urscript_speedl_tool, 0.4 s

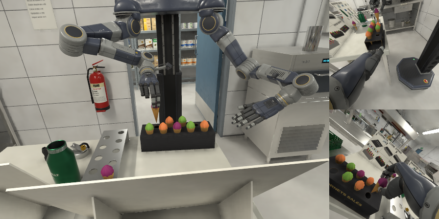R -49 267 662, 7 92 -40, 15 -40 -90, 28, tips 15 26 124, 24 68 125, 6 69 125, -10 42 58, -22 41 52. L 367 378 710, -17 89 43, 95 3 31, 28, tips 55 -104 74, 26 -141 100, 5 -154 102, -17 -145 97, -40 -123 85. Base. Camera 434, -2 40 92, 100 4 0

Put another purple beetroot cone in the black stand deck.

speedl(in_tool([0.001, -0.005, 0.009, 0.00, 0.00, 0.00]), a=5) # right
rq_move(222) # right
set_thumb([0.000, 0.000, 0.000]) # right
set_index([0.000, 0.000, 0.000]) # right
set_middle([0.000, 0.000, 0.000]) # right
set_ring([-0.002, 0.000, 0.003]) # right
set_little([0.000, 0.000, 0.000]) # right
speedl(in_tool([0.000, 0.000, 0.000, 0.00, 0.00, 0.00]), a=5) # left
rq_move(182) # left
set_thumb([0.000, 0.000, 0.000]) # left
set_index([-0.002, 0.005, 0.005]) # left
set_middle([0.000, 0.000, 0.000]) # left
set_ring([0.000, 0.000, 0.000]) # left
set_little([0.000, 0.000, 0.000]) # left
set_base([0.000, 0.000, 0.000])
